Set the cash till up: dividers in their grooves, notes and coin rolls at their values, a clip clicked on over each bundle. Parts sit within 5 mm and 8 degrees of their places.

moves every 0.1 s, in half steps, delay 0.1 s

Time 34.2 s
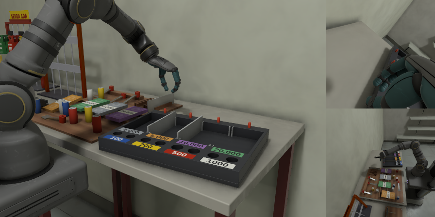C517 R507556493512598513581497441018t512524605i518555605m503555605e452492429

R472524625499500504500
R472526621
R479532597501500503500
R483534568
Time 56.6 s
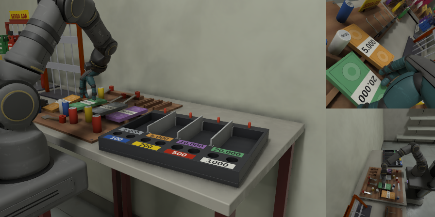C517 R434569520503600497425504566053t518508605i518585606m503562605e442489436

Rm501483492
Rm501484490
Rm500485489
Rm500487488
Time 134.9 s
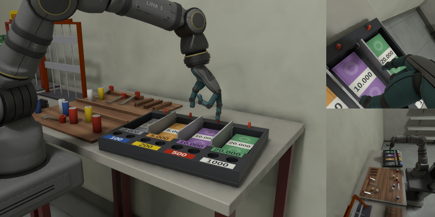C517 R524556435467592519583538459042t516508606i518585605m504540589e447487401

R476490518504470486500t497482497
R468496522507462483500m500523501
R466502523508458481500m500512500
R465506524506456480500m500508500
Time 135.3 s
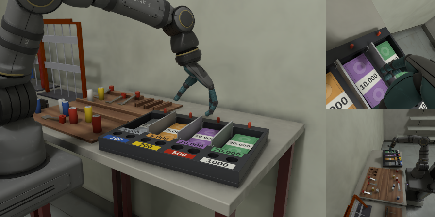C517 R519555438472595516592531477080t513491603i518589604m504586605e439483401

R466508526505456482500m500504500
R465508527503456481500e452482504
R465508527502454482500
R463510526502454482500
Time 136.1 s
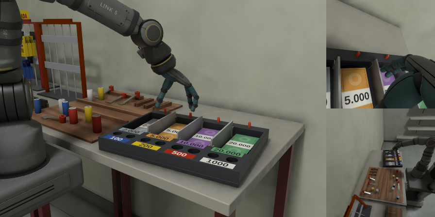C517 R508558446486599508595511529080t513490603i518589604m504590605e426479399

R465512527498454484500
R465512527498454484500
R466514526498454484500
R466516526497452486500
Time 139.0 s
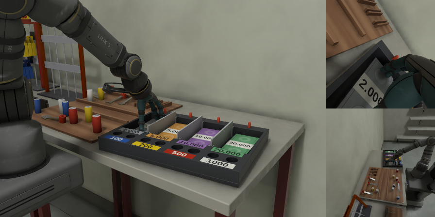C517 R492574458507600498550498587080t513490603i518589604m504590605e434486385

hold
hold
R502502501
R502504501
hold
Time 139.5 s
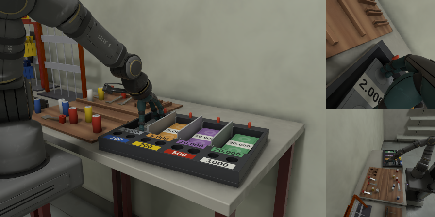C517 R492574458507600498550498587080t513490603i518589604m504590605e435486385

hold
hold
R500502500500502500500
R497502501
R496502502500504500500
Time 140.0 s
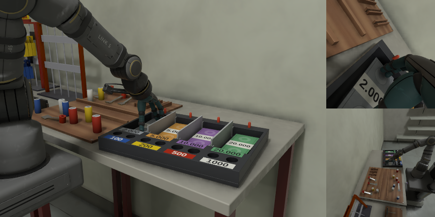C517 R492575458507600498550498587080t513490603i518589604m504590605e434486385

R496502502
R496502502499504502500
R496502502499504502500
R496502502
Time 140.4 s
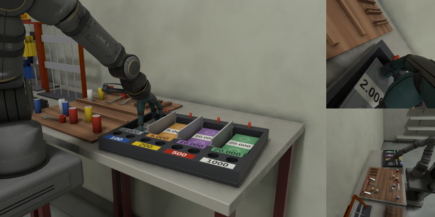C517 R491575458507600498552498585080t512490603i518589604m503590605e433485387

R498502503500502500500m500499500
hold
R499502502t501500499
hold
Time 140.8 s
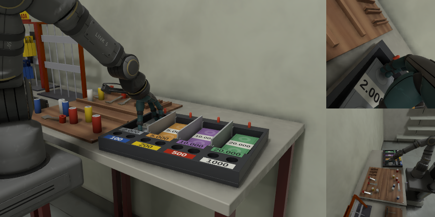C517 R491575458507600498553498585080t512489603i518589604m503590605e433484388

hold
Rt501501500
Rt501502501
R500500500t501503501
R500498500t501505502
R502492501t501506502
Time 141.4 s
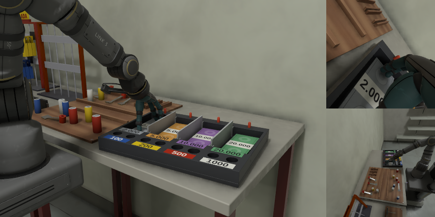C517 R491575458507600498553498585080t513490603i518589604m503590605e433484387

R502486501
R502484501
Rt499497499
Rt499495499
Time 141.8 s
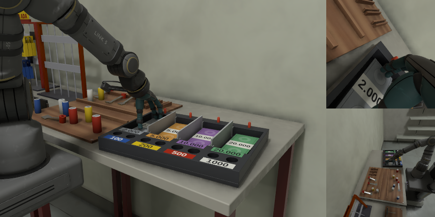C517 R491573458507600498553498585080t514495604i518589604m503589605e432484386

Rt499494499
hold
hold
hold
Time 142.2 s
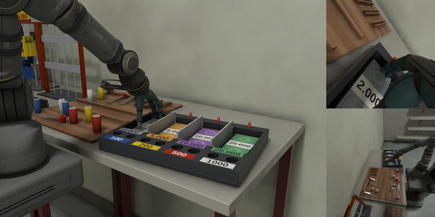C517 R491572458507600498553498585080t513489603i518589604m503589605e432484386

R494480506500498500500t500506501i500491501m500494500
R486460514500496500500t500511501i500485501m500488500
R460448536499490502500t500513501i500485501m500488500
R435450555499484502500i500488500m500488500
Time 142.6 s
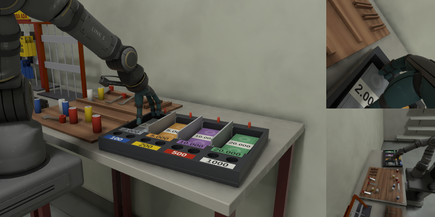C517 R488567460507600498551498586068t513497604i518576605m503580605e429484385

R412462571499478502500t500508500i500488500m500488500
R400474578501476503500i500489500m500488500
R395484579499476504500t500502498i500495500m500489500
R393488578499474504500t500507499i500497500m500495500
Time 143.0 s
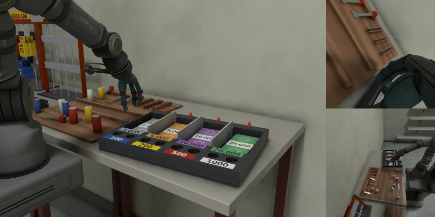C517 R472562472506600498540499592047t513505604i518564605m503566605e427483386

R391490574499474504500t500507500m500499500
R389490570499474504500t500510500i499492499m500498500
R386492566499474504500t500502500i500499500m500499500
R385492565501474503500t500504500
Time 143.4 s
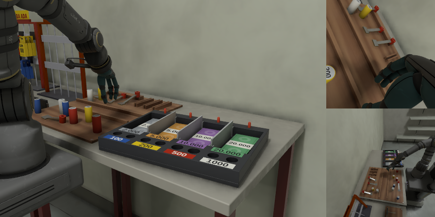C517 R453560484505600498525501597035t513514604i517559605m503563605e427481391

R383492561501474503500t501513498i500494499m500495499
R381490560502474504500t500502500i500502500m500499500e520494535
R380492555501474506500t499500500i500502500e528498538
R379490552501474506500t499496501e531498544
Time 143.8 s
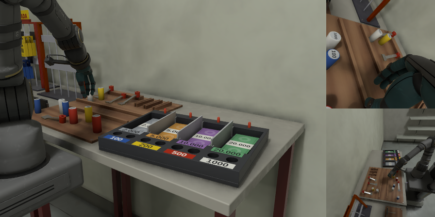C517 R433559494503600499511501599030t513518604i518560605m503561605e429480397

R379492549501474503500e515496550
R378490546501474503500m500501500e504494555
R376492542501474503500
R375494540502474504500
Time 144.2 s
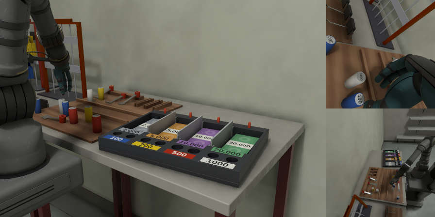C517 R412557502502600499496501600033t512516605i518562605m503562605e430479406

R376502535502474504500
R382512532502476504500
R408522523501482503500
R437530516501488503500
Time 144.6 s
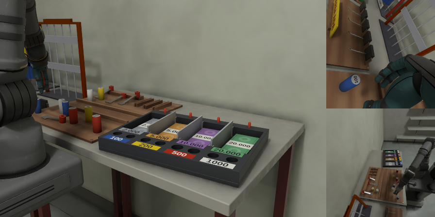C517 R392559507501600500482500598033t512516605i518562605m503562605e421477415

R468524508
hold
hold
hold
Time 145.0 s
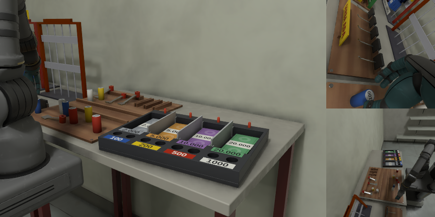C517 R388562508500600500479500598033t512516605i518562605m503562605e417477418

hold
hold
hold
R504500498
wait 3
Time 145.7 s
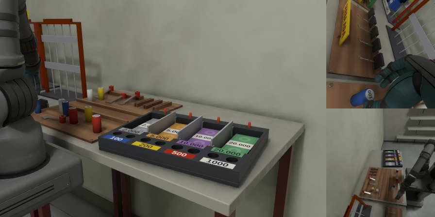C517 R388562508500600500480500598033t512516605i518562605m503562605e417477418

hold
R503514499
R503528499
R503538499
R502536501
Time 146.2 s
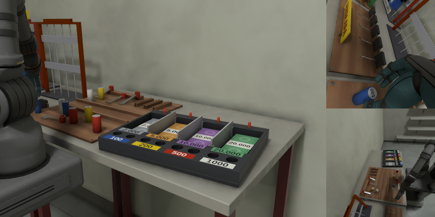C517 R388566508500600500479500598033t512516605i518562605m503562605e414477419

R503524502
R503512502
hold
hold
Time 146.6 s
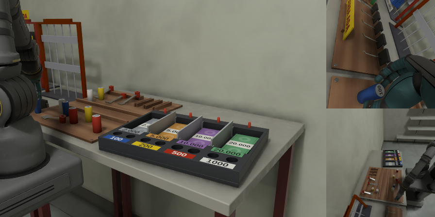C517 R388569508500600500479500598033t512516605i518562605m503562605e410477420

hold
Rt501508500i500496500m500495500
Rt500507501i501496501m500496501
Rt500507500
Rt501508500i501496501m500496501
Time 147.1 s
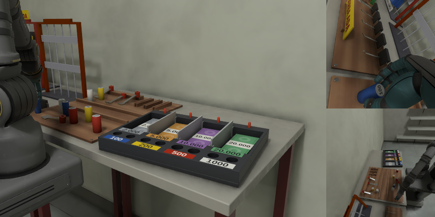C517 R388569508500600500479500598025t513522605i518559606m503559606e410477420

Rt501510499i500496500m500495500
Rt501509499i500495500m500494499
Rt501511498i499494499m500493498
Rt500512497
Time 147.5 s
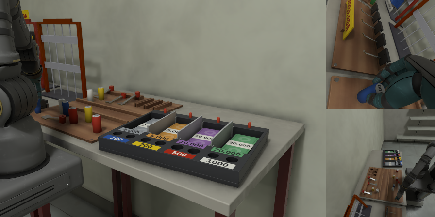C517 R388569508500600500479500598016t514527605i519556607m503556606e410477420

Rt500512497i499494499
Rt499513497
Rt498513497
hold
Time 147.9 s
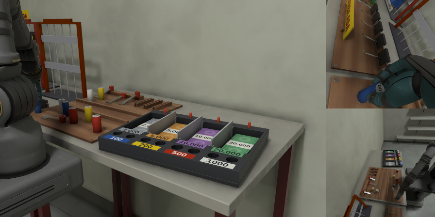C517 R388569508500600500479500598015t513528606i518556607m503556606e410477420

hold
hold
R501476498499498502500
R501450498
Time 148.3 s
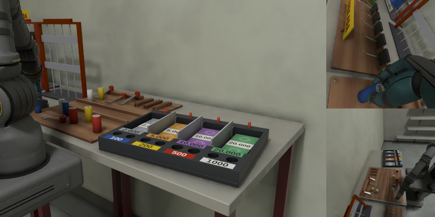C517 R388569508500600500479500598015t513528606i518556607m503556607e411477420

R511418498
R529400496
R562402486501502498500
R593420473
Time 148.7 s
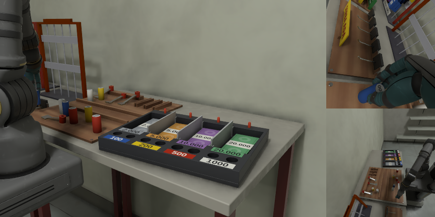C517 R390556507499600500479500598015t512528606i518556607m503557607e427478414

R615448461
R626470451
R626486444
R625496439498498499500
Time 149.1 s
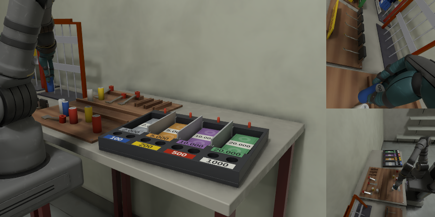C517 R409547501500600500479500598015t512528606i518556607m503557607e444485402

R620500431
R617502424e543568406
R614502419e529572402
R608502413e515574402
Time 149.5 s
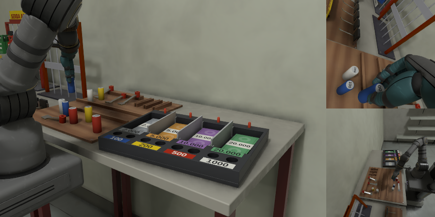C517 R429547490500600500479500598015t512528606i518556607m503557607e453496386

R602502407e504578404
R597500401e493580406
R591502395e482580411
R586502392e470578418
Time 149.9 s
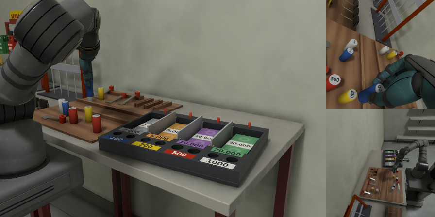C517 R447547475500600500479500598015t512528606i518556607m503557607e453510370

R580502387497498501500e460572426
R573504383
R565508380
R561516380
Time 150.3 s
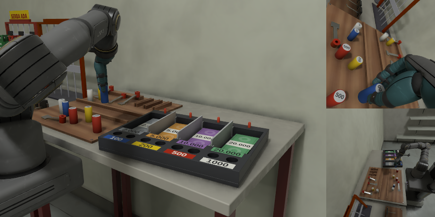C517 R460547456500600500478500598015t512528606i518556607m503557607e446523358

R552532386498498499500
R541548398
R526560428
R514560461
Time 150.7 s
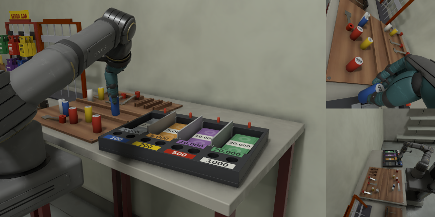C517 R469553437500600500478500598015t512528606i518556607m503557607e436533351

R505542489497498501500
R501522498
hold
hold
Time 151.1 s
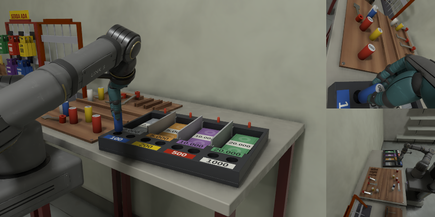C517 R470560434500600499477501597015t512528606i518556607m503557607e435535350

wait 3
R501498503
hold
R501500503
R501500503
hold
hold
R499500502499500502500
R497500501498500503500
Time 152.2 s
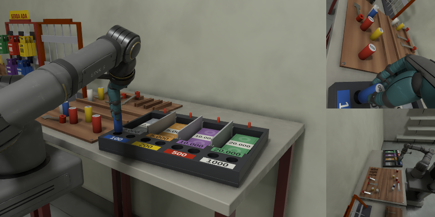C517 R470560434500600499477501597015t512528606i518556607m503557607e435535350

R497504501
R498506499
R500510500499500502500
R502512501
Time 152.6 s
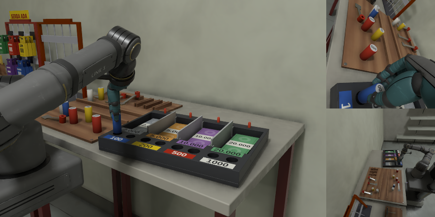C517 R469561434498600498477501597015t512528606i518556607m503557607e435535350

R502514501
R501514503
R500514500
R502512501
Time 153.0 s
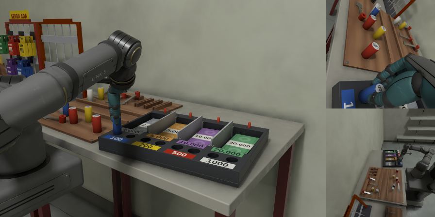C517 R469563434498600498477501597015t512528606i518556607m503557607e435536350

R502514501
R501514503
R501514503
R500512500
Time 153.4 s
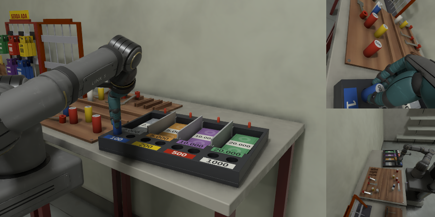C517 R469566434498600498477502597015t512528606i518556607m503557607e434537349

R502512501
R502514501
R501512503
Re502508501
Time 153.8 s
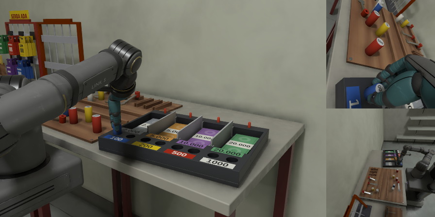C517 R469568434498600498477501597015t512528606i518556607m503557607e434537349

hold
hold
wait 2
Rt499504499i500497499m500497499
Rt500500499i500499500m500499500
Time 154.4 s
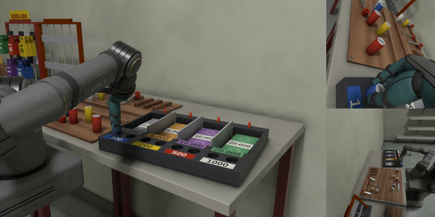C517 R469568434498600498477502597015t512528606i518556607m503557607e434538349

Rt500499500i500501500m500501500
Rt500499500i500502500m500502500
Rt500499500i500503500m500503500
Rt500498500i500503500m500503500
Rt501491499i499506499m500507499
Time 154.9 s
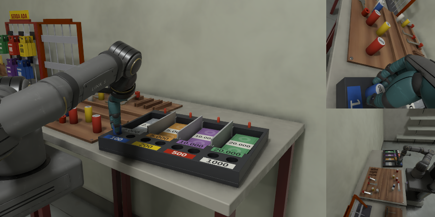C517 R469568434498600498477502597021t512525606i519559607m503560607e434538349

Rt501492499i499503499m501504499
Rt501495499i499500499m501501499
Rm501497499
Rt500501499m500496499
Ri500499500
